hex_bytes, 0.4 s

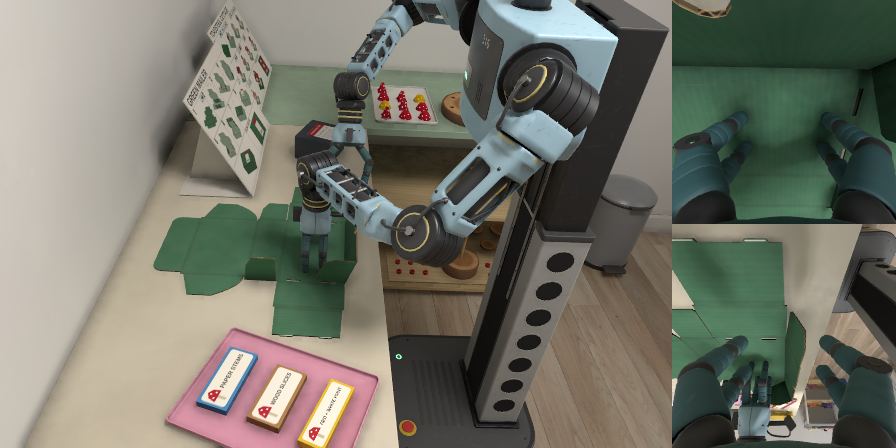R 61 704 1134, -1 90 -43, 100 0 -1, 74, tips 19 -45 131, 19 45 131, -19 45 131, -19 -45 131. L -10 781 930, 0 100 0, -2 0 -100, 75, tips 19 46 131, 19 -45 131, -19 -43 131, -19 46 131. Base. Camera 1558, 3 60 80, 100 -5 0

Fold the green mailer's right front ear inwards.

8B17E798380F7FE81856C8008008008008008008008008008008008007FC8018028008008005958007F480880080580D8007ED8028007FB80F800800800
